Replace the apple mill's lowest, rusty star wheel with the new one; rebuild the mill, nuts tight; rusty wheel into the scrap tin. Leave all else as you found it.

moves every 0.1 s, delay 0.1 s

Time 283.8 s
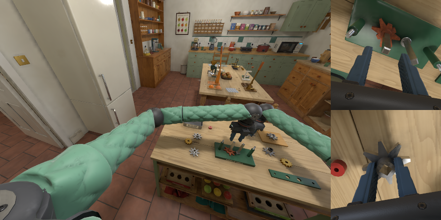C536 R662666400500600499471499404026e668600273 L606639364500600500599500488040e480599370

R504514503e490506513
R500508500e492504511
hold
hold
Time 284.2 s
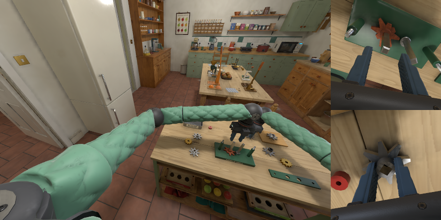C536 R663671401500600500471500404026e667601274 L606639364500600500599500488040e480599370

hold
L498512499
L498527499
L498540499
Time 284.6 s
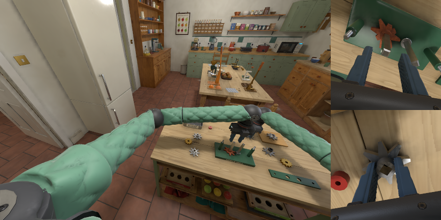C536 R663671401500600500471500404026e667601274 L606645364500600500599500488040e480602369

L499544500
L499540499e503518491
L499530499e504513493
L499516499e504508495
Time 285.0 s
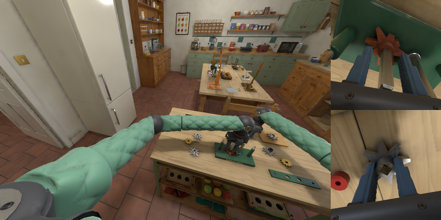C536 R663671401500600500471500404026e667601274 L606662364500600500599500488040e479609366

L499504499
hold
hold
R499498499500500500515 L499498499500500499460
hold
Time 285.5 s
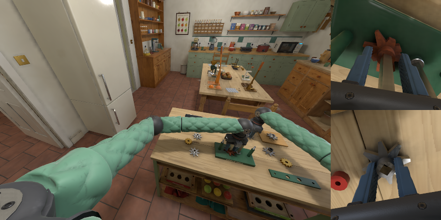C536 R663671401500600500471500404026e667601274 L606664364500600500599500488040e479610366

hold
hold
hold
hold
R499494499 L499492499
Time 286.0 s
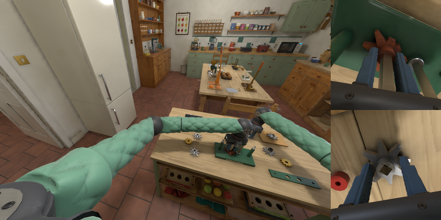C536 R663671401500600500471500404041e667601274 L606664364500600500599500488025e479610366

R499486499 L499480499
R505480499 L499466500
R516479497 L498455499
R528481495 L498450499e508476507
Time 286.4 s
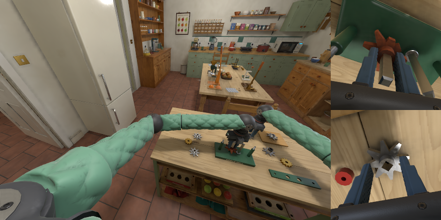C536 R667664401500600500472500404041e668598273 L606651364501600500599499488025e479605368

R538482494 L499448499
R543482494 L493452503
R543483495 L483463509
R543484495 L470475518
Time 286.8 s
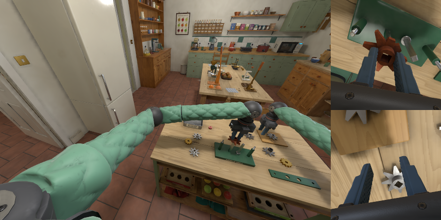C536 R684658399500600500472500404041e670594272 L602633365501600500599499488025e477597372

R544486494e497490512 L458489525
R538489494e495491514 L454503527e461502509
R531493495 L452510528e459504506
R519498497 L453514528e460505504
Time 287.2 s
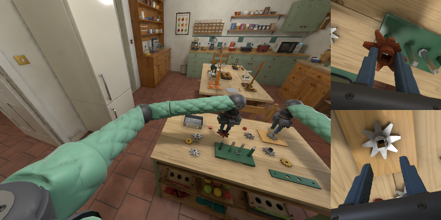C536 R701654397500600500471500404041e672590272 L584633377501600500599499488025e458596376

R507499498 L455517526
L455519527
L456520526
L457521525
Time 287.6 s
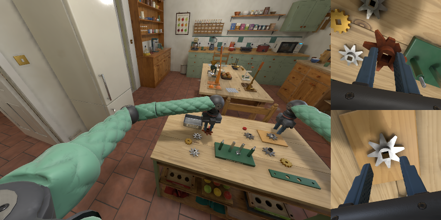C536 R704654396500600500471500404041e672589272 L566641388501600500599499488025e440600376

L456524526
L458524525e469505496
L459525525
L459527524
